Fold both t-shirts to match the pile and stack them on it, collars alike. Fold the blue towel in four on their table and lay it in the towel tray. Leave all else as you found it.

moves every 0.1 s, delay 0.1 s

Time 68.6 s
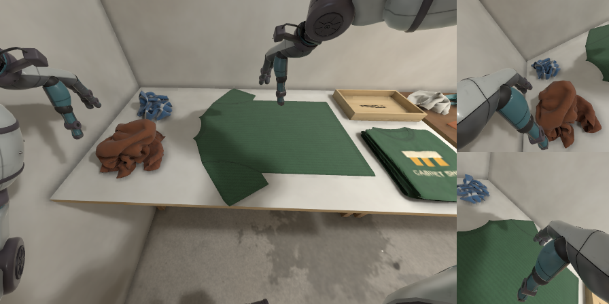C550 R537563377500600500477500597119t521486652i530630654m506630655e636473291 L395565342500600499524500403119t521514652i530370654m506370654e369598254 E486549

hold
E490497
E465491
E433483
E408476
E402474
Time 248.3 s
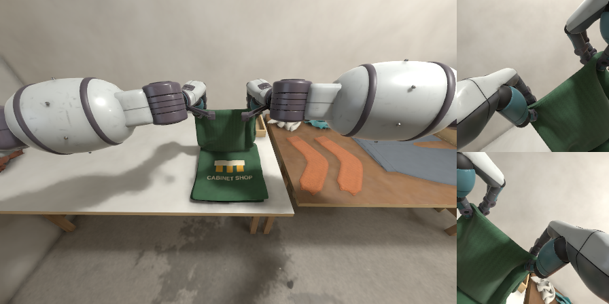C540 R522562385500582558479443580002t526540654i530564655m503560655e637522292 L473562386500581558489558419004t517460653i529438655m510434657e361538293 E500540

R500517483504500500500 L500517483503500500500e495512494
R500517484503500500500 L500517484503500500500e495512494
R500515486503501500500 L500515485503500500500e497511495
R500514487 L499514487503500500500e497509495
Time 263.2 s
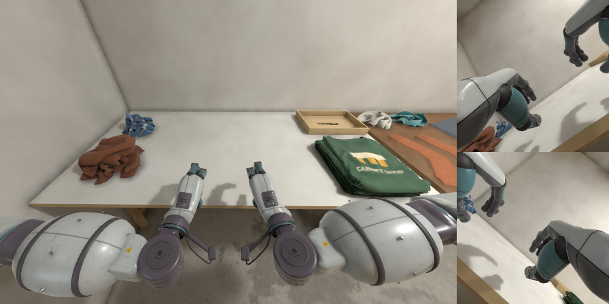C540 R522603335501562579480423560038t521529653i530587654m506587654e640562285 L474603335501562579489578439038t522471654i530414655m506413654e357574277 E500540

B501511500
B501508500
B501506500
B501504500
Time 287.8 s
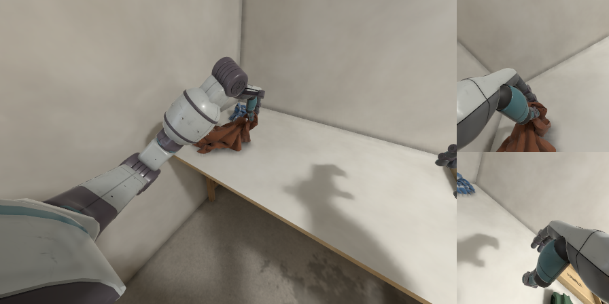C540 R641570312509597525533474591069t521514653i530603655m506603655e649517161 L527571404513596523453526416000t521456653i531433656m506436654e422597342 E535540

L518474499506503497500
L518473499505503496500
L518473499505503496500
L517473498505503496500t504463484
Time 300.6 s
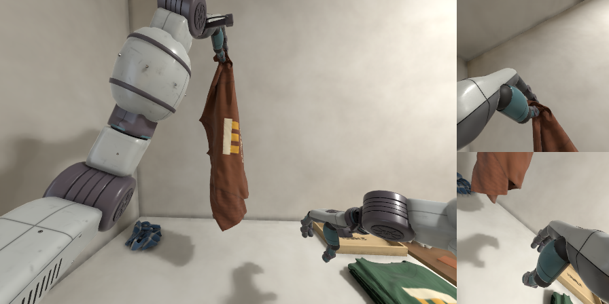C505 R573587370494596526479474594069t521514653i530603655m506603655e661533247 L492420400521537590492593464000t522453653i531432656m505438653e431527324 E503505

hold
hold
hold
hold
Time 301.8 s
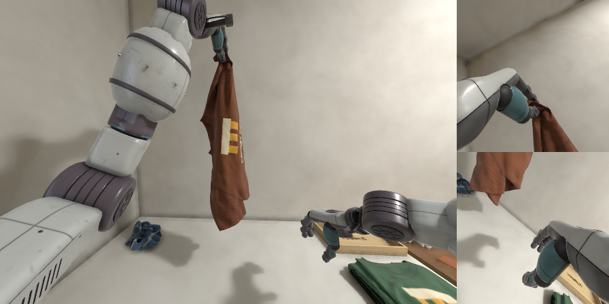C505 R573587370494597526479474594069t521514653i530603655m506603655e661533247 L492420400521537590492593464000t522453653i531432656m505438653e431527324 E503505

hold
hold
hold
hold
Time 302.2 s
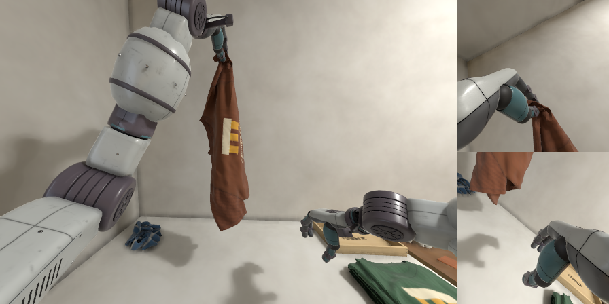C505 R573587370494596526479474594069t521514653i530603655m506603655e661533247 L492420400521537590492593464000t522453653i531432656m505438653e431527324 E503505

hold
hold
R501498500t500499500
R503495501499501501500t500496500i500503500m500504500 L501500500
R505490502499501503500t500492500i500507500m500507500 L503501499e496498499
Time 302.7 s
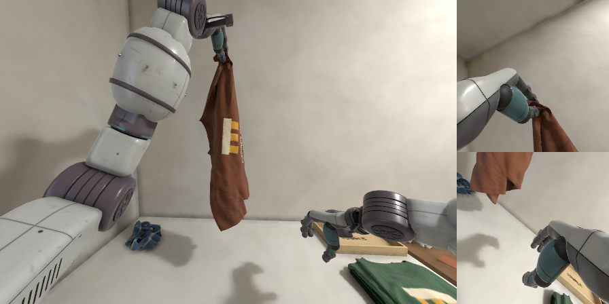C505 R574587370494597525480474594069t521514653i530603655m506603655e661533247 L492420400521537590492593464000t522453653i531432656m505438653e431527324 E503505

R507485502499501505500t500490500i500510500m500510500 L505502499e492496498
R509480502499501506500t500489500i500511500m500511500 L507503498e491497498
R511474504499501507500t500489500i500511500m500511500 L509502497e493497498
R513469505498501509500t500489500i500511500m500511500e503496491 L510505497
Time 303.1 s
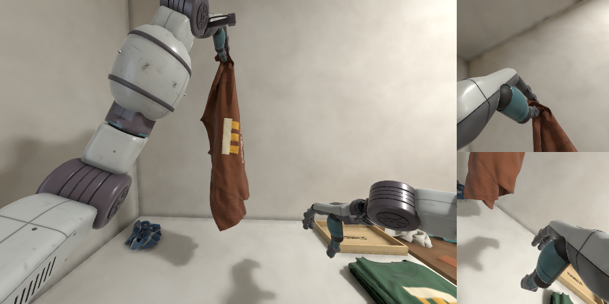C505 R576579371488596524483474595093t521502654i530615655m506615655e662532244 L494421399521537591492593464000t522453653i531432656m505438653e428525323 E503505

R514466505497501511500t500489499i500510499m500511499e502495492 L511507498
R514461507498501512500t500490498i499507499m500511499e502494492 L513506498
R514462507497502512500i500506499m500507500e501495495 L513508498
R513461507497502513500i500504499e500497498 L513507497
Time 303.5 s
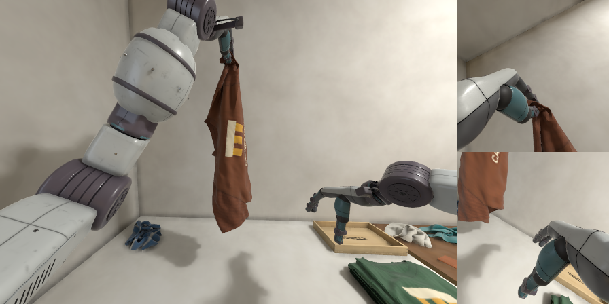C505 R581564374473594521489475596119t521488652i530627654m506629654e662530241 L499423399521537590492593464000t522453653i531432656m505438653e430526323 E503505

R511460507497502513500e500496498 L513506497
R510461507498502513500e499496500 L513507497e499500500
R509459507498501513500e498495502 L512507497e492495499
R507460507497501513500e498495504 L511508497e494496498
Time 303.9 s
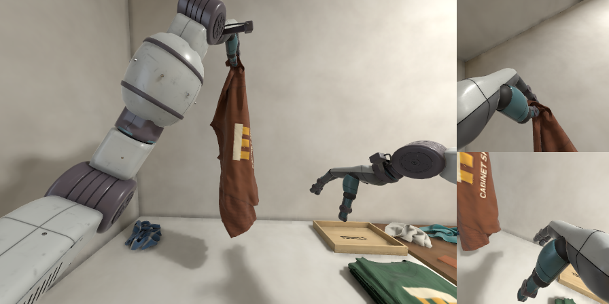C505 R585548377457588519496477597119t521486652i530630653m506630655e662528241 L504426397521537590492593464000t522453653i531432656m505438653e430526323 E503505

R505460507497502513500e497494505 L512508497e500501500
R504462508497502513500e496494507 L513508497
R504463508498501513500e496495507 L513507497
R502464508498500514500e496496508 L512507497
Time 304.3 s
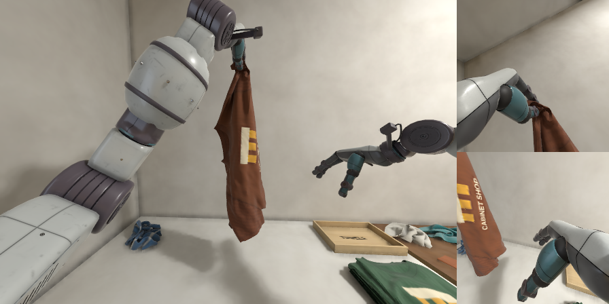C505 R587531380442580516502481598119t521486652i530630653m506630655e661526244 L509429396521537591492593464000t522453653i531432656m505438653e431527324 E503505

R501465507498499514500e495495510 L511508497
R499466507497499514500 L511507497e501500500
R498466507497499514500 L511508498e497497499
R497466508497500514500 L510506497e497496499
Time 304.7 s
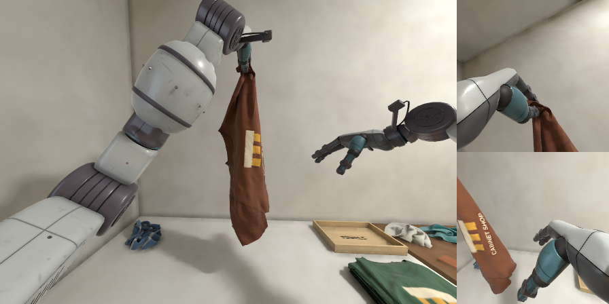C505 R586515382427567512504486599119t521486652i530630653m506630655e658523248 L514432395521537590492593464000t522453653i531432656m505438653e431527324 E503505

R496465508498500514500 L510505496e497495499
R495467507498499514500 L511508496e499501500
R495468507497499514500 L511509497e503503501
R493467508497499514500 L512509498
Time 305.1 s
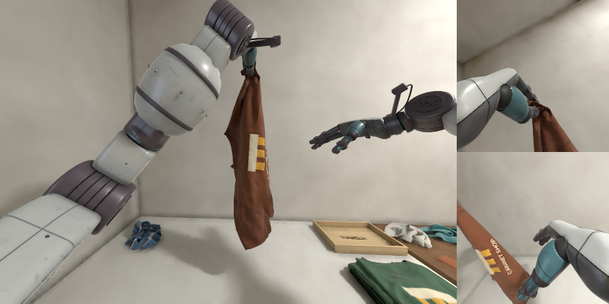C505 R584501386415552509505490599119t521486652i530630653m506630655e655522253 L518436394521537591492593464000t522453653i531432656m505438653e431528324 E503505

R491467508497500515500e493502515 L511507498
R490468507498500514500e493506517 L510508497
R490469507498499514500e492503516 L509507496
R490472506498499513500 L508506497
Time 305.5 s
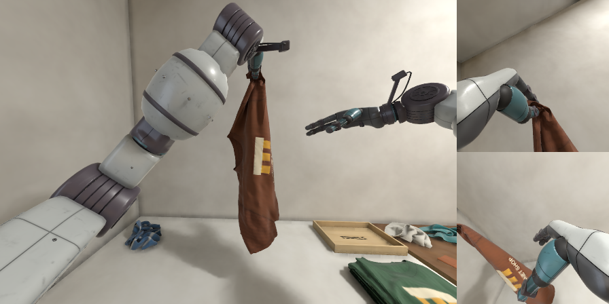C505 R580487389406535507506496600119t521486652i530630653m506630655e652522259 L523439393521537590492593464000t522453653i531432656m505438653e434529324 E503505

R490477506498500511500 L507506497
R492481504498500508500 L506504498
R494485503499500507500 L505503498
R496490503499500505500e497505507 L503502499
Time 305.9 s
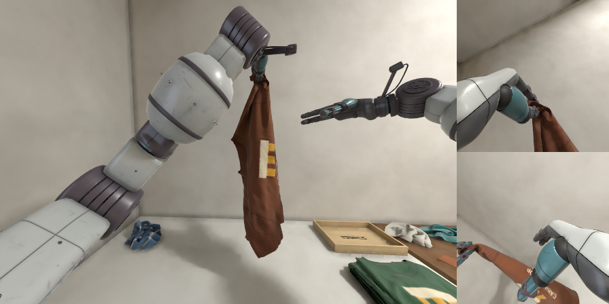C505 R577478391403522505505499600119t521486652i530630653m506630655e650521262 L525441392521537590492593464000t522453653i531432656m505438653e435530325 E503505

R497494502e498508506 L502501499
R498498501500500501500e499505504
R499499500
L500500499
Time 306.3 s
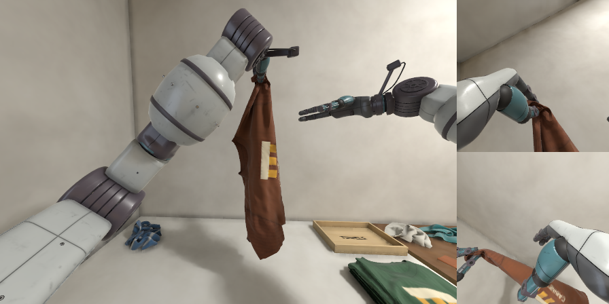C505 R575475392402518505505500600119t521486652i530630653m506630655e649523265 L526442392521537590492593464000t522453653i531432656m505438653e435531325 E503505

hold
hold
hold
E496501
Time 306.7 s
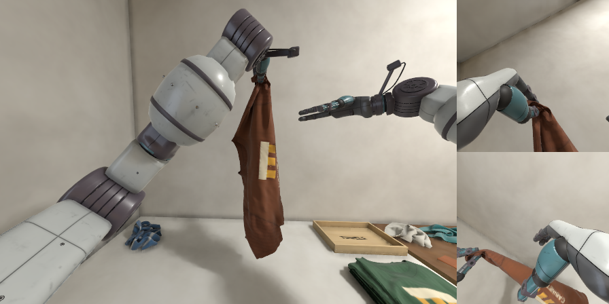C505 R575475392402518505505500600119t521486652i530630653m506630655e649523265 L526442392521537590492593464000t522453653i531432656m505438653e435531325 E503505

E481505
E462510
E453513
E462510
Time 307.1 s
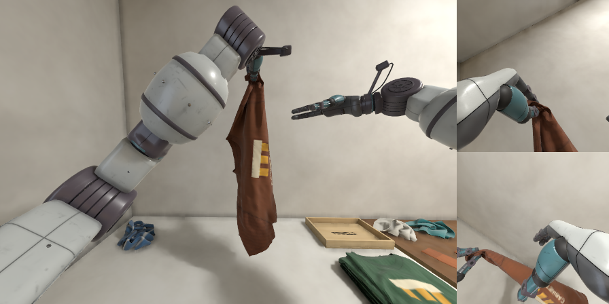C507 R561474398402518497497500600119t521486652i530630653m506630655e645523278 L512441394513537592495593463000t522453653i531432656m505438653e427530319 E498506

hold
hold
hold
hold
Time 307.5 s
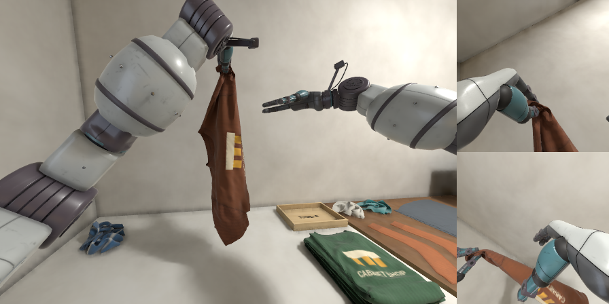C508 R542473403402518487487500599119t521486652i530630653m506630655e639522292 L494441394503537593499593463000t522453653i531432656m505438653e417529311 E492508

hold
hold
hold
hold
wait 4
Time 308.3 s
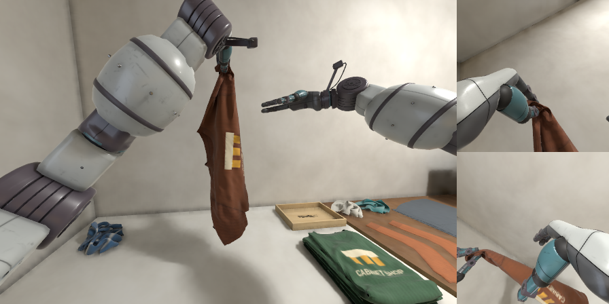C508 R542473403403518486486500599119t521486652i530630653m506630655e638522293 L494441394503537593499593463000t522453653i531432656m505438653e417529311 E492508

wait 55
R498500500
R495500499
R489499499
R484498499
R478498499
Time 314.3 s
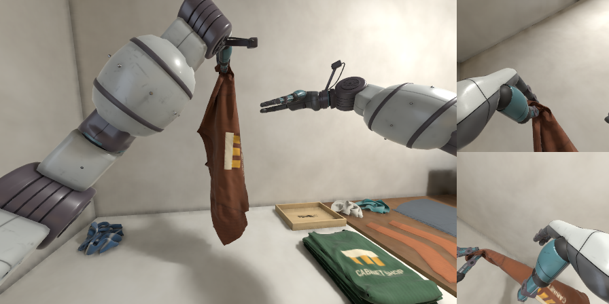C508 R539473403403518486486500599119t521486652i530630653m506630655e637522294 L494441394503537593499593463000t522453653i531432656m505438653e417529311 E492508

R474498499
R471498499e492493505
R471498498e492490504
R471498497
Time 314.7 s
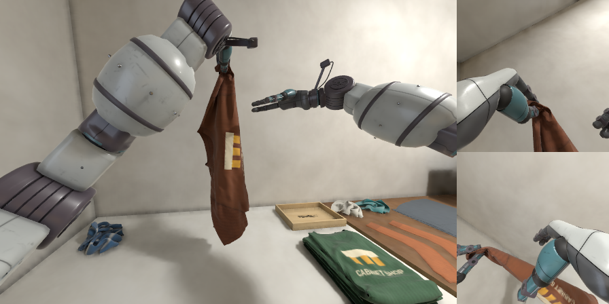C508 R528472403403518486486500599119t521486652i530630653m506630655e634519296 L494441394503537593499593463000t522453653i531432656m505438653e417529311 E492508

R472499497
R472499497
R472500497
R472500496
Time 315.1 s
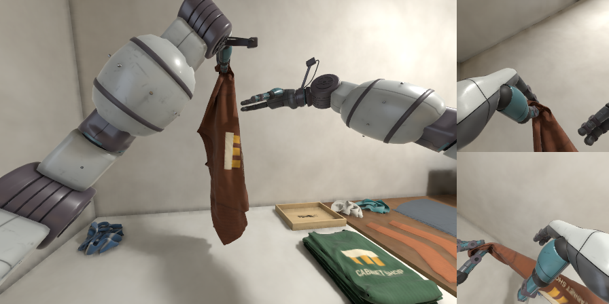C508 R518472402403518486486500599119t521486652i530630653m506630655e631517298 L494440394503537593499593463000t522453653i531432656m505438653e417529311 E492508

R472500496e491491504
R471500495e491489503
R471501496
R472502496
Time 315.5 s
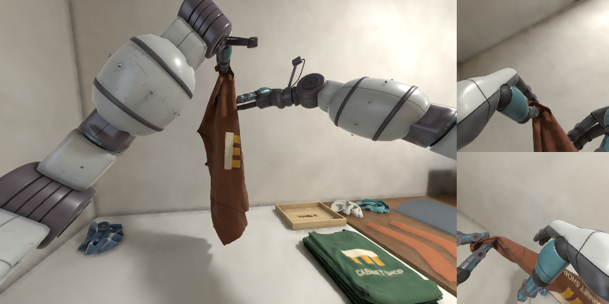C508 R505472400403518486486500599119t521486652i530630653m506630655e626513300 L494440394503537593499593463000t522453653i531432656m505438653e417529311 E492508

R472502496
R472502496
R473503496
R476503496e491491503
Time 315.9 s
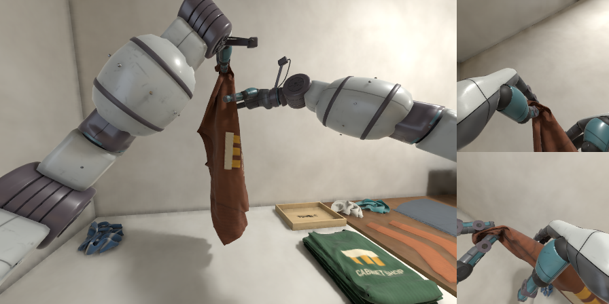C508 R495472398403518486486500599119t521486652i530630653m506630655e623511302 L494440394503537593499593463000t522453653i531432656m505438653e417529311 E492508

R481502497e493491501
R487501498
R493501499
R498500500
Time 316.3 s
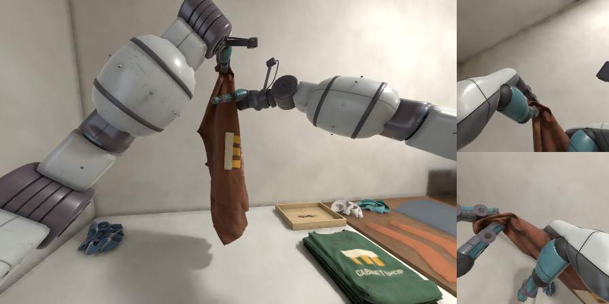C508 R486474397403518486486500599119t521486652i530630653m506630655e619508304 L494441394503537593499593463000t522453653i531432656m505438653e417529311 E492508

hold
hold
hold
hold
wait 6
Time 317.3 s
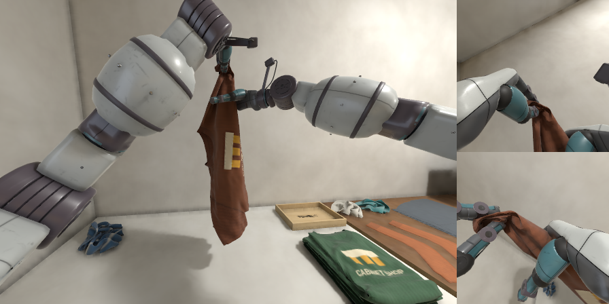C508 R486474397403518486486500599119t521486652i530630653m506630655e619508304 L494440394503537593499593463000t522453653i531432656m505438653e417529311 E492508

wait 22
R499500500t500507502i500494502m500498500
R499500501t500510502i500491502m500495500
Ri500492501
Rt500505500m500496500
Rt500503500i500498500m500495500
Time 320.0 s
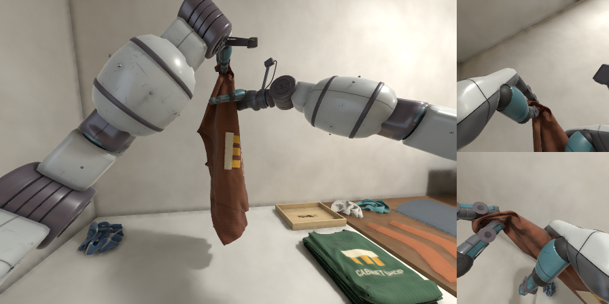C508 R485474397403518486486500599107t521496654i530621655m506626655e619508304 L494440394503537593499593463000t522453653i531432656m505438653e417529311 E492508

Rt500503500i500496500
Rt500504500m500495500
Rt500504500m500495500
Rt500503500i500497500m500495500
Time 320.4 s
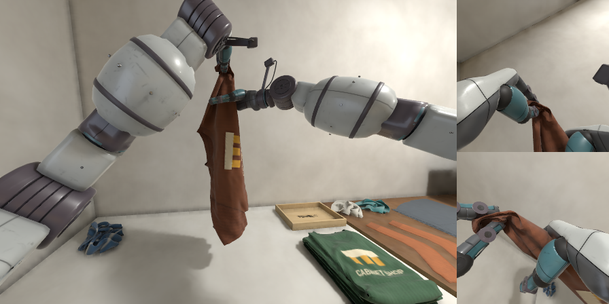C508 R485474397403518486486500599097t521501654i530616655m506619655e619508304 L494440394503537593499593463000t522453653i531432656m505438653e417529311 E492508

Rt500503500m500495500
Rt500503500i500497500m500495500
Rt500503500i500497500m500495500
Rt500503500i500497500m500495500
